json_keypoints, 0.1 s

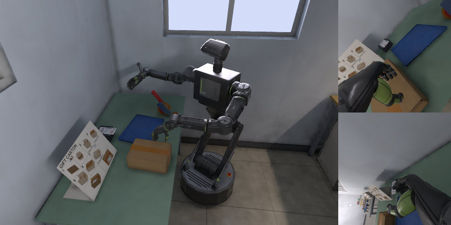R 281 -635 289, 75 66 4, 61 -67 -42, 43, tips 14 18 124, 21 76 125, 4 76 125, -12 77 122, -27 79 109. L 509 -90 154, 1 0 -100, -25 97 -1, 50, tips 15 -14 124, 21 -79 126, 4 -79 125, -12 -80 122, -27 -82 110. Base. Camera 1338 748 1177, -61 -56 -57, -67 74 -1
{"right": {"points": [191.4, -714.9, 284.2, 261.8, -614.2, 302.2, 300.7, -656.7, 275.5], "thumb": [14.4, 17.7, 124.2], "index": [21.2, 76.2, 125.4], "middle": [4.0, 76.1, 125.2], "ring": [-12.5, 76.8, 121.9], "little": [-27.4, 78.9, 109.0]}, "left": {"points": [508.3, -89.1, 273.8, 500.5, -55.5, 153.7, 517.8, -123.6, 154.0], "thumb": [15.3, -14.1, 124.2], "index": [21.5, -79.3, 125.5], "middle": [3.9, -79.3, 125.2], "ring": [-12.3, -80.2, 121.8], "little": [-27.5, -81.7, 109.6]}, "base": [0.0, 0.0, 0.000]}

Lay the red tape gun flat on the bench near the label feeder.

{"right": {"points": [177.1, -719.4, 280.3, 251.1, -621.3, 297.6, 288.1, -664.8, 270.4], "thumb": [14.6, 17.5, 124.3], "index": [21.2, 75.8, 125.7], "middle": [4.1, 75.9, 125.5], "ring": [-12.5, 77.4, 121.9], "little": [-27.4, 78.7, 109.0]}, "left": {"points": [508.3, -89.2, 274.0, 500.4, -55.5, 153.8, 517.7, -123.9, 154.2], "thumb": [15.4, -13.9, 124.2], "index": [21.5, -79.1, 125.5], "middle": [3.8, -79.3, 125.8], "ring": [-12.1, -79.7, 121.8], "little": [-27.6, -81.7, 109.6]}, "base": [0.0, -0.1, 0.000]}
